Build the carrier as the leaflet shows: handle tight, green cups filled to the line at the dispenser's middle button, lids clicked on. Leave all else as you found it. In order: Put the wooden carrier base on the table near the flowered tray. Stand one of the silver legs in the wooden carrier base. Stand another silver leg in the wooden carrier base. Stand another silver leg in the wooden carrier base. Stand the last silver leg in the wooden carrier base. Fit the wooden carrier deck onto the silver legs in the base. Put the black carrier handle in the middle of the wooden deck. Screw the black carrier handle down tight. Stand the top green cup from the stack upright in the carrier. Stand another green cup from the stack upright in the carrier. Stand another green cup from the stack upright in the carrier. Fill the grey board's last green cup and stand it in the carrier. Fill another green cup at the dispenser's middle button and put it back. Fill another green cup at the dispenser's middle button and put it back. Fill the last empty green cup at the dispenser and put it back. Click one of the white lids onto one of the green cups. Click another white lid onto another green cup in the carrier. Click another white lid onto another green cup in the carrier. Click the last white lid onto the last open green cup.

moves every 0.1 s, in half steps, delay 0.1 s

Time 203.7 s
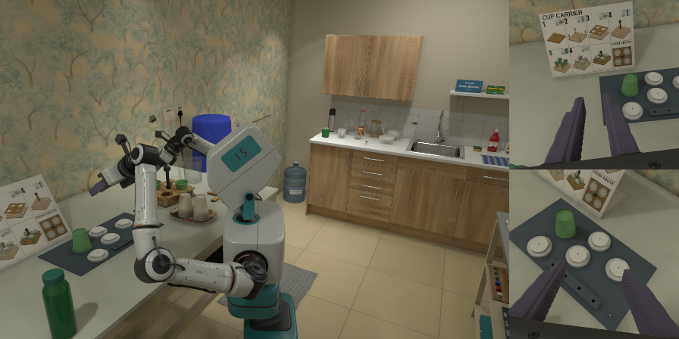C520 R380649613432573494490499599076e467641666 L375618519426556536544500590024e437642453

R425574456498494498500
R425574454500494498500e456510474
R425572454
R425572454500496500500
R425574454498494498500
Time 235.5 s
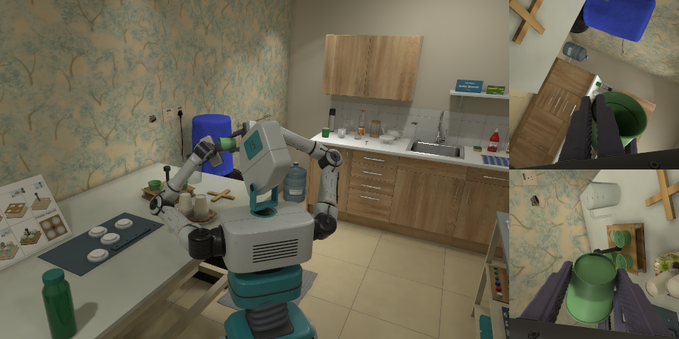C520 R472622670432544559515587453058e584626630 L462629664517531594455418535007e406669596

hold
hold
hold
R510496490 L490490488
R527488476 L475472471
R545478467503498496500 L473452471
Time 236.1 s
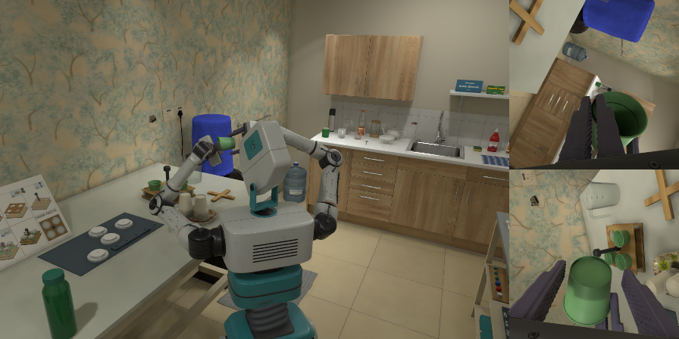C520 R473621669432544559515587452076e585626630 L460627662517531594455418535007e405668596

R555474467507494493500 L486436485
R570482492522488480500 L489442504502500500500
R587492526541478465500 L485464518507502505500
R595498548551470454500 L462472532514506511500
R596502554554470451500 L441468544520508514500
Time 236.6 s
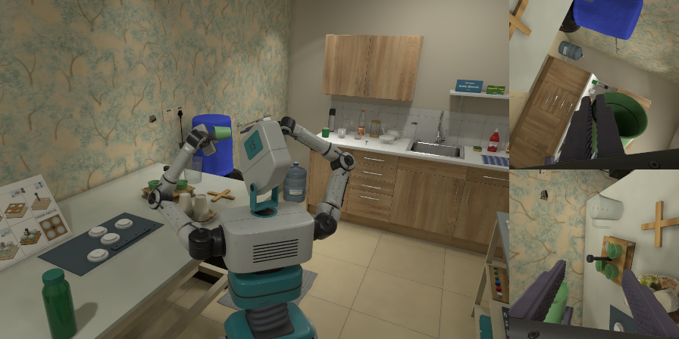C520 R492617668433543561536590476076e598629627 L455614661518528594458415533007e405660594

R596502552556470449500 L419458552527508519500
R596502552556470449500e557536488 L401452555534506526500
R596502552556470449500 L391446551539502531500
R596502552554470447500 L386442544543498534500
R596502552555470445500 L386434532548496535500
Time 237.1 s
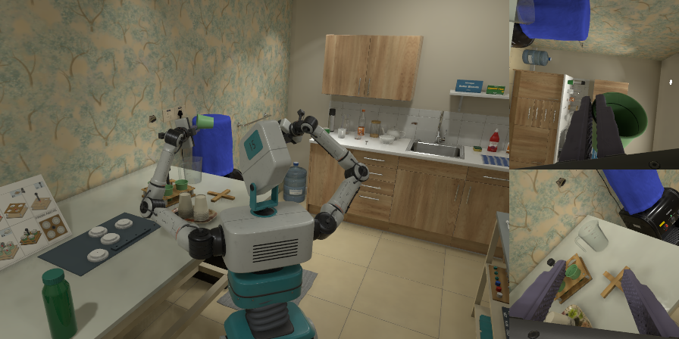C520 R519617682436542564573560534076e614640626 L430602676520505598481402509007e398667589

R596500552554470447500 L387424518554494536500
R587502548549474452500 L398410500559490535500
R574502540540478459500 L418396481564488530500
R548500525527486472500 L432388461567488520500
R519500509512494488500 L439386444569488513500
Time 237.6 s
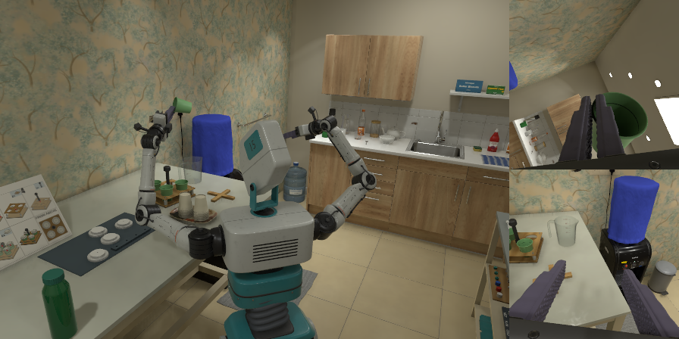C520 R542618694438541567574504567076e622648623 L404578676518460590513410458007e394673585

R502500502 L444388427569486502500
L449392413566486494500
L448402407564488483500
L441412402562490473500
L430432406555492463500
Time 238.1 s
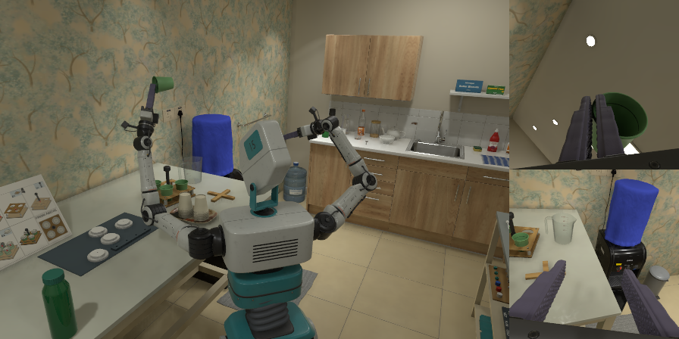C520 R543618695438541567573500568076e623649623 L388549654505415552518449416007e399675591

L420450412549496454500
L419472430540502446500
L423492455531508441500e524484514
L438508485521516441500e502480500
L456522520508524445500e509480504
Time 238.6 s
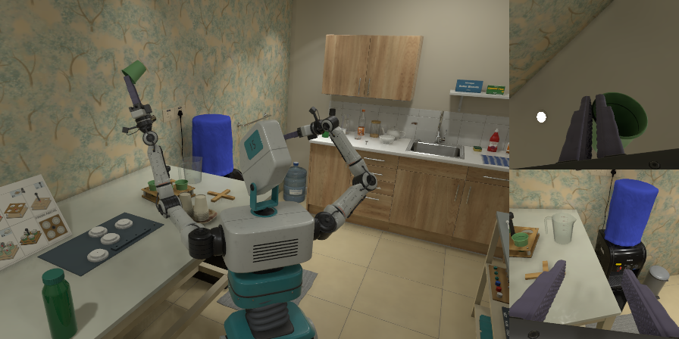C520 R543618695438541567574500568076e623649623 L367541637462410519501479402006e413671602

L482526554495530450500e523478510
L521524583486538457500e525470511
L557520600478546465500e525468509
L587514601473546481500e525470509
L609504591472544495500e521472506
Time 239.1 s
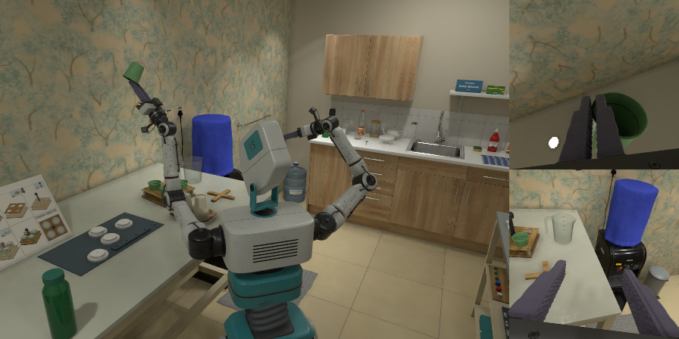C520 R543618695438541567574500568076e623649623 L371547656440434545460476411006e418665604

L622496577473542505500e518472503
L629492562475538514500
L633490549478536520500
L637490539479532525500
L639490527480530529500
